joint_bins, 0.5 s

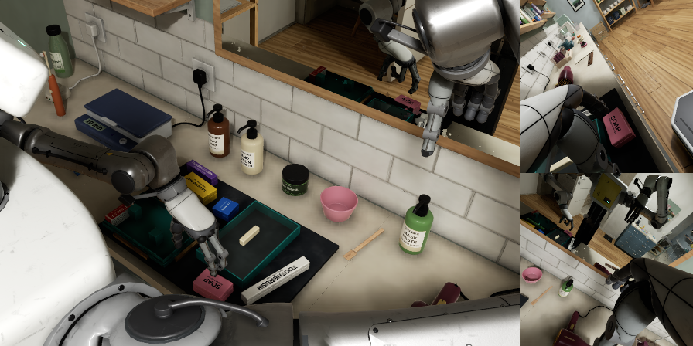R joints 78 65 -38 102 -109 97 -132, 614 -218 519, 0 0 -100, 100 0 0, 104, tips 9 -10 133, 25 112 135, 7 113 135, -11 113 131. L joints 26 58 -55 131 62 -54 -16, 431 154 96, -1 0 -100, -14 99 0, 94, tips 10 4 134, 26 -107 136, 7 -106 136, -11 -43 71. Torso joints 895. Base. Camera -30 -447 963, 56 51 -65, 68 -73 1

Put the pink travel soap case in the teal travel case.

128 128 128 128 128 128 128 255 128 128 128 128 128 128 128 128 128 128 128 128 127 102 117 115 102 123 140 231 128 128 128 128 128 128 128 128 128 128 128 128 128 128 128 128
